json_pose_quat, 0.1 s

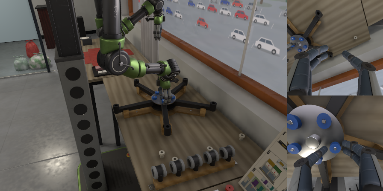R 341 -57 96, -1 0 -100, 6 -100 0, 38, tips 0 -28 145, 12 26 146, -12 28 146. L 450 298 361, 0 0 -100, 58 81 0, 36, tips 0 27 145, 12 -25 146, -12 -26 146. Base. Camera -85 -1026 740, 26 83 -50, 95 -32 -3
{"right": {"position": [0.341, -0.057, 0.096], "rotation": [0.000, 1.000, 0.028, -0.004], "gripper": 0.038, "thumb": [0.000, -0.028, 0.145], "index": [0.012, 0.026, 0.146], "middle": [-0.012, 0.028, 0.146]}, "left": {"position": [0.450, 0.298, 0.361], "rotation": [0.001, 0.306, 0.952, -0.001], "gripper": 0.036, "thumb": [0.000, 0.027, 0.145], "index": [0.012, -0.025, 0.146], "middle": [-0.012, -0.026, 0.146]}, "base": [0.000, 0.000, 0.000]}

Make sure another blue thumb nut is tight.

{"right": {"position": [0.340, -0.056, 0.105], "gripper": 0.036, "thumb": [0.000, -0.027, 0.145], "middle": [-0.012, 0.027, 0.146]}, "left": {"position": [0.449, 0.298, 0.362], "index": [0.012, -0.026, 0.146]}}
